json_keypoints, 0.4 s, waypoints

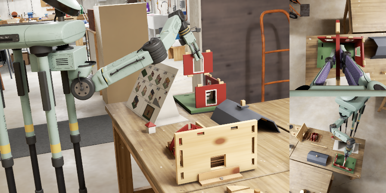R 758 418 270, 43 14 -89, 33 -94 0, 8. Base. Camera 711 -1632 614, -12 96 -26, 99 11 -7
{"arm": {"points": [706.8, 401.1, 376.8, 753.5, 431.8, 269.7, 762.8, 405.1, 269.8]}, "base": [0.0, 0.0, 0.000]}

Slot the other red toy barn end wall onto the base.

{"arm": {"points": [678.7, 521.2, 364.2, 726.9, 549.1, 257.4, 733.6, 529.9, 257.4]}}
